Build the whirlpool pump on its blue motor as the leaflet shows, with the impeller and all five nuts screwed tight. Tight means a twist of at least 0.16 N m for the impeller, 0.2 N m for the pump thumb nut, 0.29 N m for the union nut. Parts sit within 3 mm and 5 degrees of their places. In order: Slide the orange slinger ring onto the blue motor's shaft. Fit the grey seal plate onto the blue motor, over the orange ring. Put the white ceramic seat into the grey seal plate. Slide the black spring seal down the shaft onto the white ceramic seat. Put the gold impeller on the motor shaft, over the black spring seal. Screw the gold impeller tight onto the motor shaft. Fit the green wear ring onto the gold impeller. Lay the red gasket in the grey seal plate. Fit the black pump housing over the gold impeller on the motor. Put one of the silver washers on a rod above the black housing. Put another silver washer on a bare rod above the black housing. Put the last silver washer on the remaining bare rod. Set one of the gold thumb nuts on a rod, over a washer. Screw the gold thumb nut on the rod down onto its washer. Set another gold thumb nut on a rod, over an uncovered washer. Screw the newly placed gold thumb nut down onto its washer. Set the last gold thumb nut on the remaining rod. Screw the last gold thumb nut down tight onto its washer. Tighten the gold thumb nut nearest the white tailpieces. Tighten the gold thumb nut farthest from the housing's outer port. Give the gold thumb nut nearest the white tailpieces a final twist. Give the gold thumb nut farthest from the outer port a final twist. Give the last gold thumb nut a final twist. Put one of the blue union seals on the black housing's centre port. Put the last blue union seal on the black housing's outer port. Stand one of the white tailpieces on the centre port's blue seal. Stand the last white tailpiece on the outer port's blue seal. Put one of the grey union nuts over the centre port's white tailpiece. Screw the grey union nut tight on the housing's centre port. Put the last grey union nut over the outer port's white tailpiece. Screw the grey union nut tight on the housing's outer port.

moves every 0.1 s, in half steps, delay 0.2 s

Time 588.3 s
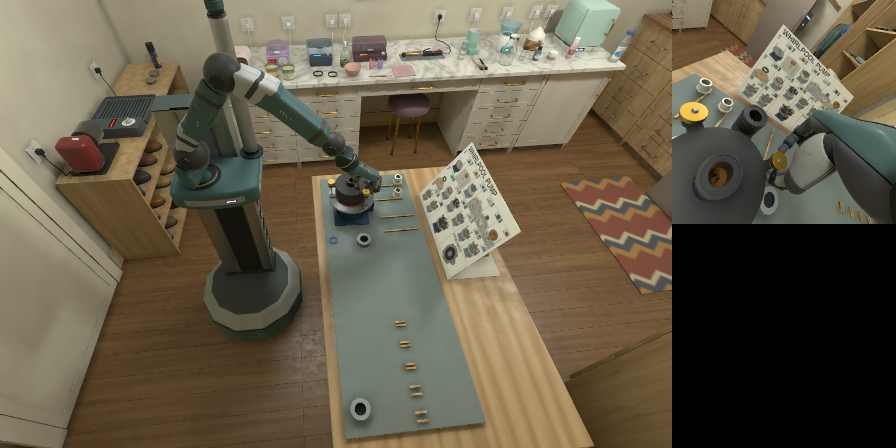C552 R528711459500600500599500488017t513525624i518568625m507545569e427608467

Rt498510500i502491499
Rt506512499i495488498
Rt510513498i493487496
Rt511508499i495491497
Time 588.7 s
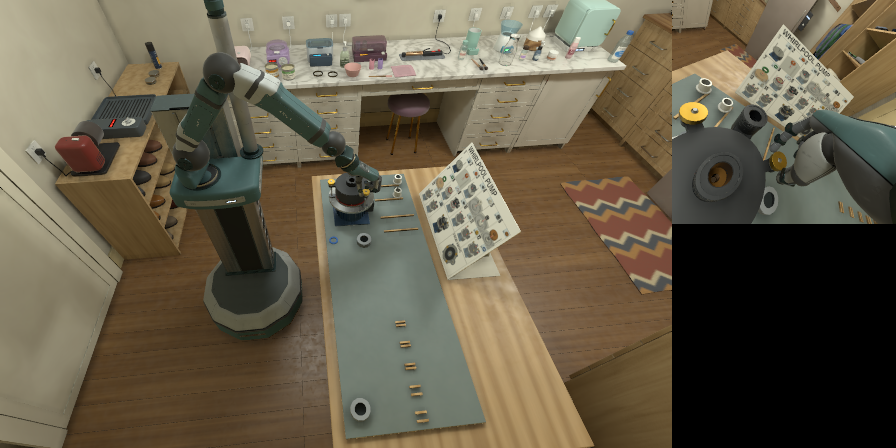C552 R528711459500600500599500488003t501534624i530559625m507545569e427608467

Rt511507499i495491497
Rt512508499i495491497
Rt512509498i494491496
Rt512510497i493491496
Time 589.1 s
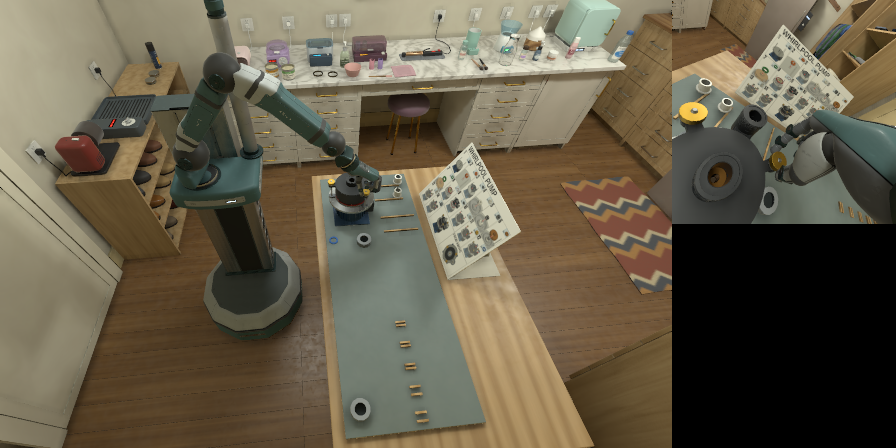C552 R528711459500600500599500488004t504533624i527559626m507545569e427608467

Rt513511496i493490495
Rt512512496i494489496
Rt510513496i496487496
Rt508514496
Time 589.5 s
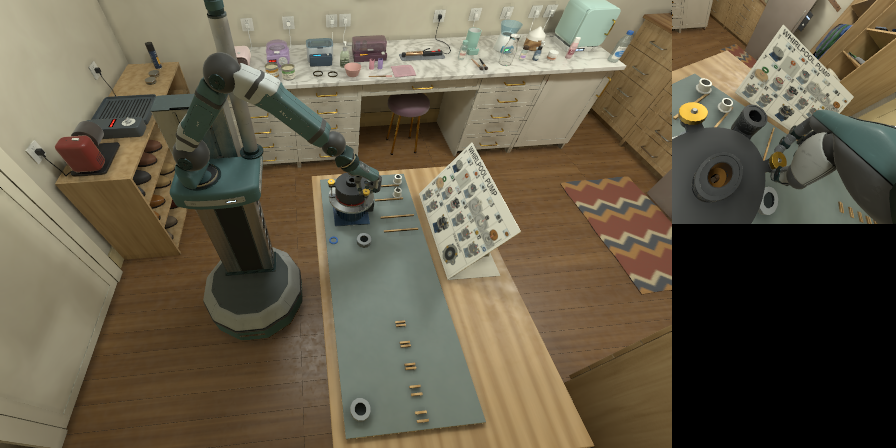C552 R528711459500600500599500488009t510530625i520563626m507545569e427608467

Rt503499499i498501500
Rt502496500i499504500
Rt501495500
Rt496497500i504503500
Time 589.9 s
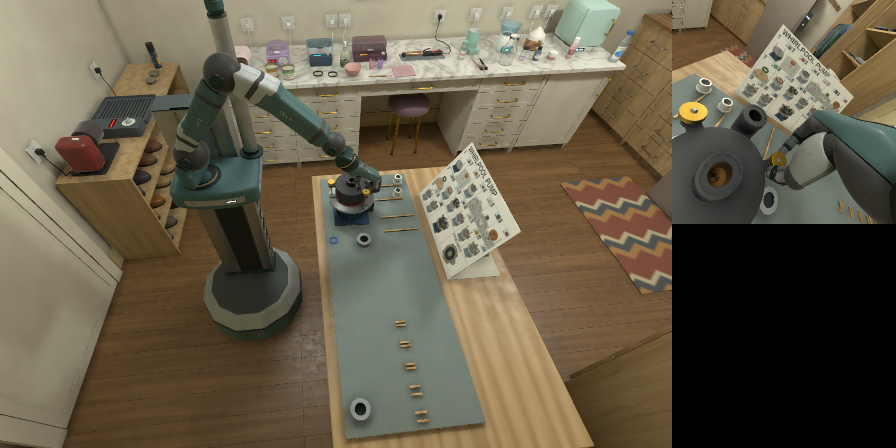C552 R528711459500600500599500488011t516529625i515565626m507545569e427608467

Rt489500500i510499500
Rt484505500i514495500
Rt486507500i513493500
Rt494509499i506492499
